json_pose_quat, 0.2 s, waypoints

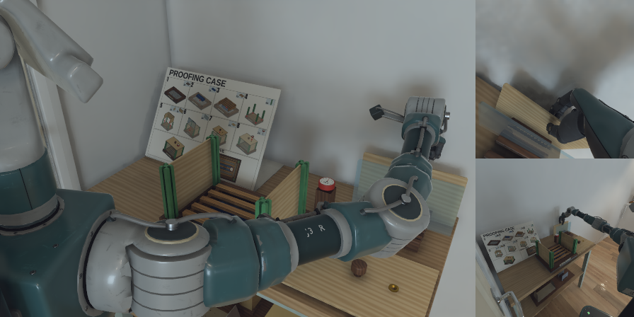R 671 -575 133, 4 -2 -100, 92 -38 4, 9, tips 15 34 124, 24 58 126, 6 58 126, -10 40 66, -21 39 60. Base. Camera -279 -318 662, 86 17 -49, 19 -98 -1
{"arm": {"position": [0.671, -0.575, 0.133], "rotation": [0.018, 0.830, 0.557, 0.011], "gripper": 0.009, "thumb": [0.015, 0.034, 0.124], "index": [0.024, 0.058, 0.126], "middle": [0.006, 0.058, 0.126], "ring": [-0.010, 0.040, 0.066], "little": [-0.021, 0.039, 0.060]}, "base": [0.000, 0.000, 0.000]}

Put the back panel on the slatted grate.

{"arm": {"position": [0.671, -0.574, 0.134], "rotation": [0.017, 0.826, 0.564, 0.012], "gripper": 0.000, "thumb": [0.015, 0.038, 0.124], "index": [0.024, 0.052, 0.126], "middle": [0.006, 0.052, 0.126]}}
